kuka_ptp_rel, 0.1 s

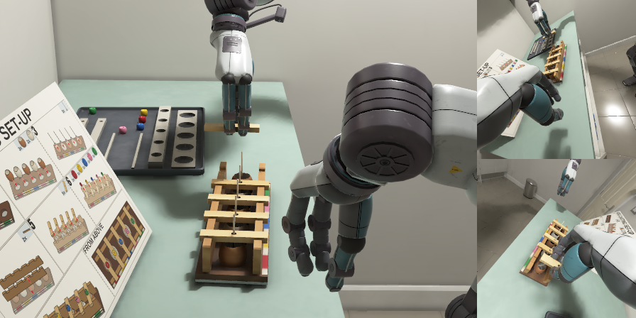R joints 91 57 -96 108 97 -44 -29, 611 -159 148, 1 0 -100, 30 95 0, 15, tips 21 40 153, 34 76 154, 9 76 154. L joints 48 54 -32 92 94 -82 -61, 638 349 143, 0 0 -100, -15 99 0, 20, tips 21 -38 153, 30 -78 155, 6 -78 154. Torso joints 554. Base. Camera 923 974 559, -25 -89 -38, -96 26 2

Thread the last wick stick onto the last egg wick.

R: PTP_REL {A1 -0.07, A2 -0.42, A3 -0.34, A4 0.62, A5 -1.17, A6 0.46, A7 1.46}
R: GRIP(0.6)
L: GRIP(20.2)
